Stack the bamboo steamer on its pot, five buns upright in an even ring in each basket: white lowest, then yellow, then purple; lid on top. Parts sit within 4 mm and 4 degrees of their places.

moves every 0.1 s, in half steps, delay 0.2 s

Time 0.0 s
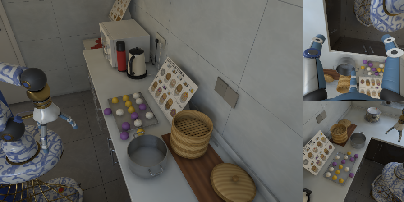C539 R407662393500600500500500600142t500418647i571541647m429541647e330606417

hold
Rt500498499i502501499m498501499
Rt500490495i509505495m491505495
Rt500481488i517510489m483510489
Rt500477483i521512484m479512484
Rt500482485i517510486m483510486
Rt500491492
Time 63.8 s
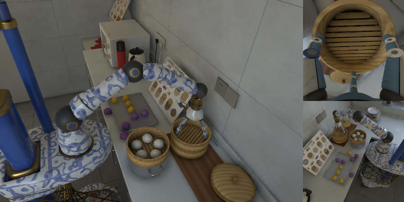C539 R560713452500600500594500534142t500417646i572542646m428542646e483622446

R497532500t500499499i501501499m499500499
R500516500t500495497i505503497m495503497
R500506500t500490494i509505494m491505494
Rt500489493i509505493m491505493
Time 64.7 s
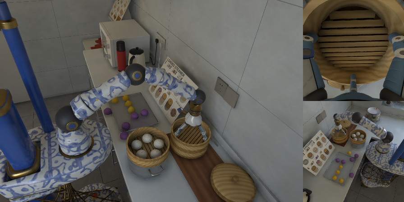C539 R559722452500600500594500534142t500407639i581546640m420545640e485626447

Rt500493496i506504496m492506494
Rt500493495i507505495m491507493
Rt500492495
Rt500491495i508506494m490508492
R500498500i509506493m489508491
Rt500490494m488509491
Rt500489493i510507492m487509490
Rt500488493m486510490
R500494500t500488492i511508491m486510489
R499476499500498500500t500487492i512508491m485511488
R496450499500492500500t500486491
R489424497500480500500t500485491i513508490m484511487
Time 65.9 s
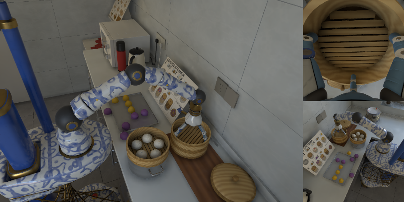C539 R559721452500600500594500534142t500407639i581546639m420546640e485626447

R483408494500470500500i513509490m483512486
R475402492500464500500t500485490i514510489m482512485
R465406487499464501500i514510488m481513484
R446428478499464501500i515510487m481513483e446432486
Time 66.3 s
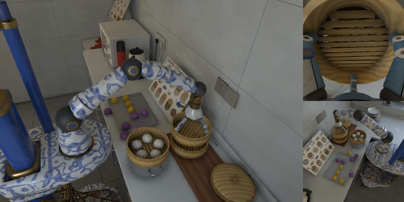C539 R558710452500600500590500543142t500407639i581546639m420546640e480618445

R425450465499464501500i516510487m480513483e436426482
R412470458499464501500t500484489i517510486m480514481e431426473
R408486454500464503500m479514481e433436468
R408498454500462503500t500483489i518510485m479514480
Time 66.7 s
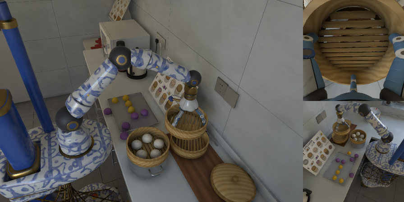C539 R546692447501600500573499568142t500407639i580547639m420546640e469602441

R408504454500464503500t500483489i518511485m478514480
R409508452499464501500i519511485m477514479
R409512452499464501500t500483489i519511484m476515478
R409514452500464503500t500482488i520512483m476515476
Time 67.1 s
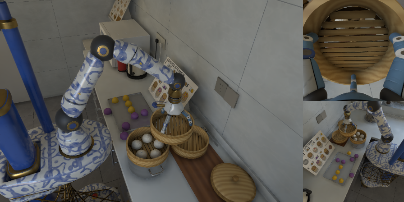C539 R527691437501600501552499585142t500407639i581547639m420547640e455590433

R411516454499466504500i521512482m475515473
R423514461497470503500i521512481m474515471
R442512471499476501500i522512480m474515470
R467506485t500481487i523512479m477514472
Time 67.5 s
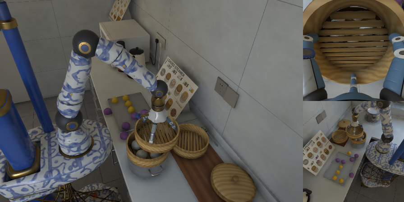C539 R511694428501600501531499595142t500408639i580547640m421546643e443583424

Ri524512479m479513474
R500498500499500501500t500480487i524512478m481511476
Ri524513475m483509478
Ri524514473m483508478
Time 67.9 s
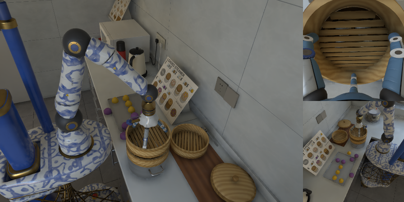C539 R501696423501600501517499598142t500408639i581547642m422547643e438581421

Rt500481486i525516470m483508477
Rt500481486i521515473m483508477
Ri518514475m482507477
R500506500503500500500i515513477m482507477
R501516501i513512479m482507478
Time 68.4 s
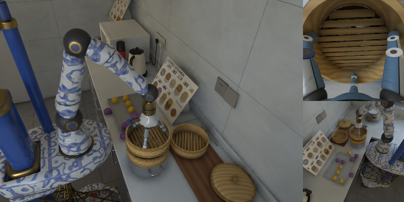C539 R501696423500600500517500599142t500407639i582544642m423547644e438581421

R503522500i512512479m483508478
R501520501i513512478m484509477
R500512500501500499500t500482488i514512478m485509478
R501508499i514512478m485509478
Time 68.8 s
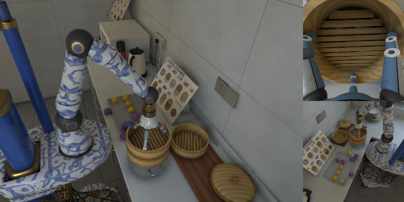C539 R501698423500600501517499599142t500406638i580544644m421544644e440581422

Rt500487492i508508486m491506486
R503508500t500501502i495499500m505498500
Rt500510507i492497503m507497503
Rt500515509i494496505m505498504
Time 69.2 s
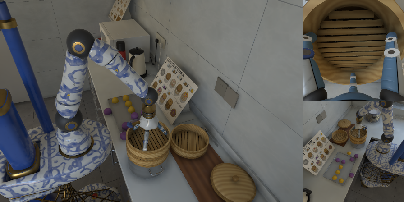C539 R501700423501600501517498599142t500405638i579544643m421544643e441582422

Rt500510504i495496502m505498502
Rt500499499i500499500m501500500
Rt500500501i499499501m502499501
hold
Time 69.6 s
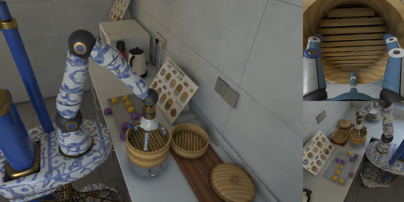C539 R501701423501600502517498599142t500416645i572542645m427542645e441582422

Rt500502501
Rt500503501i499500501
R499500501
hold
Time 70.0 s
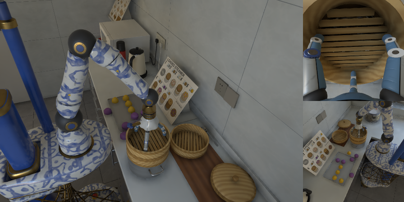C539 R501701423501600502517498599142t500416646i572541646m429541646e441582422

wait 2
R500498500t500496498i503502498m497502498
R499498499t500491495i508504495m492505495
Rt500491495i508504495m492505495
R499498499t500494496i505503496
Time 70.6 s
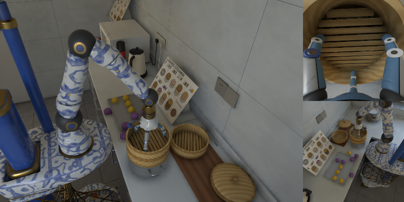C539 R501701423501600502517498599142t500418647i571541647m429541646e441582422

R499498499
hold
hold
hold
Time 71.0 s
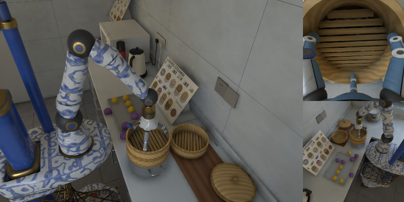C539 R501700423501600502517498599142t500408641i579545642m422545641e441582422

hold
R500500503i501501499
R501500504
R501500504i502501499
hold
Ri502501499m499501499
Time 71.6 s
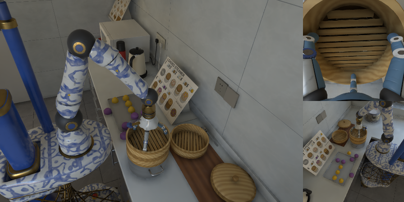C539 R501700423501600502517498598142t500408640i579545641m421546641e441582422

Rm498501499
hold
R500494500t500503502i499500501m501499501
R500468500t500509506i494496505m506496505
R499438501t500512506i490494505m510494505
R493414510t500511504i489493504m511494504
R492404525t500508501i490494502m510494502
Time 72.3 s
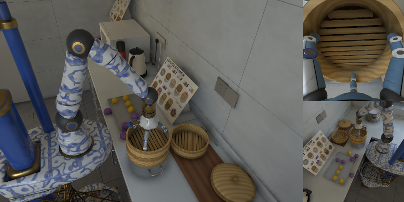C539 R501698424501600502517498599142t500411643i578545642m423545643e439581421

R485418552i491495501m509495501
R476442578t500502500i489494500m510494500
R471480595t500504500i490495500m510495500
R469512602499498501500t500510500i490495500m509495500
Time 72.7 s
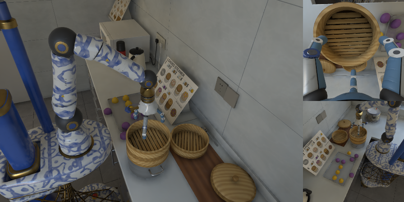C539 R499680429502600502517498598133t500424647i564537647m436537647e427578416

R469532602t500510500i490494500m510494500
R471540601t500509500i490494500m510494500
R469544599501500501500t500508500i490494500m510494500
R471546601t500508500i490494500m510494500
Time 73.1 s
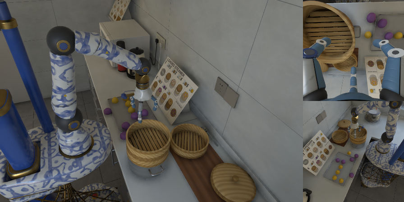C539 R493679447501600501517499599111t500431647i553531647m447531647e427578419

R471546601t500509500i490494500m510494500
R471544601t500510500i490494500m510494500
R469544599t500510500i496497500m505497500e520520565
R471544601503498500500t500509500i496498500m504498500
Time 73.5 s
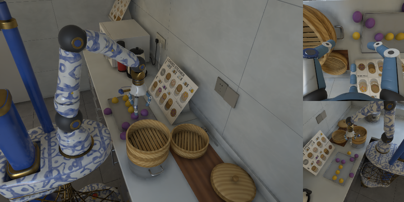C539 R486689471500600500517500599082t500444647i539522647m461523647e433581429

R471544601t500511500
R471544598t500502499i495497499m505497499
R471546598500500500500t500510498i485491496m515491496
R471546598t500505500i501500500m500500499
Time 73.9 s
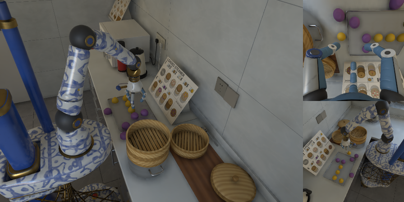C539 R479698492500600500516500599064t500456647i533519647m467519647e437586443

R472550599t500507499i496498499m504498499
R472552596503498500500t500500501i507504502m493504502
R472556593
R474560592i505503501
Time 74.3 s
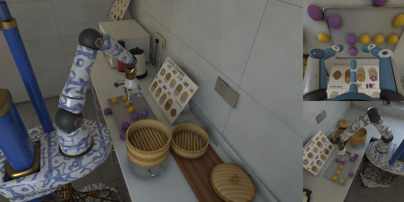C539 R473708513500600499516501599050t500464646i527515646m473516645e439595459

R475566585
R478570576
R485566555
R492556531
